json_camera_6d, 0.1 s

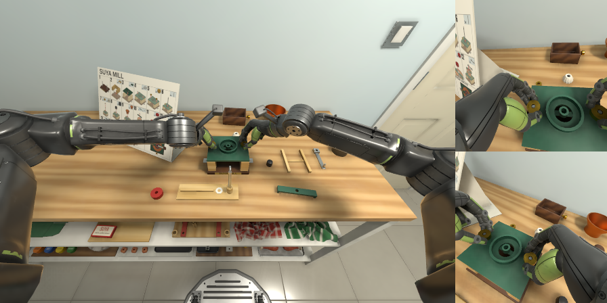R 61 -29 586, -47 66 59, -15 -71 68, 17, tips 14 31 123, 23 61 125, 7 65 125, -10 41 57, -22 41 51. L -60 -28 586, 42 47 78, 43 65 -63, 18, tips 18 -30 124, 24 -62 125, 5 -63 124, -10 -42 56, -22 -41 51. Base. Head 0 46. Camera 498, 0 -70 -72
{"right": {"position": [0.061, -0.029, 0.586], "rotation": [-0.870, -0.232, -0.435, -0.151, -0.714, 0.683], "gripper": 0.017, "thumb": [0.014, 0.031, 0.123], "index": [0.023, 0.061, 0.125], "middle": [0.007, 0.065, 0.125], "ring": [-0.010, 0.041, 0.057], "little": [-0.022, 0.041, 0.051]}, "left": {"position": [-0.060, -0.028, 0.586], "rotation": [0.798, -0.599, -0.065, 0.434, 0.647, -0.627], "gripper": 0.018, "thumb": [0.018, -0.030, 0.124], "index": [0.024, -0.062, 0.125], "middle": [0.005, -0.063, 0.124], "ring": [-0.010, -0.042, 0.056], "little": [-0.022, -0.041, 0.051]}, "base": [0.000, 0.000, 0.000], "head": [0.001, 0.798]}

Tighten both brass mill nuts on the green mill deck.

{"right": {"position": [0.063, -0.029, 0.585], "rotation": [-0.875, -0.259, -0.408, -0.108, -0.718, 0.688], "gripper": 0.003, "thumb": [0.019, 0.062, 0.109], "index": [0.021, 0.046, 0.119], "middle": [0.005, 0.046, 0.116], "ring": [-0.010, 0.043, 0.056], "little": [-0.021, 0.041, 0.051]}, "left": {"position": [-0.061, -0.029, 0.585], "rotation": [0.807, -0.584, -0.088, 0.404, 0.654, -0.640], "gripper": 0.002, "thumb": [0.018, -0.066, 0.106], "index": [0.021, -0.046, 0.119], "middle": [0.005, -0.048, 0.118], "ring": [-0.010, -0.043, 0.056], "little": [-0.021, -0.041, 0.051]}, "base": [0.000, 0.000, 0.000], "head": [0.002, 0.798]}
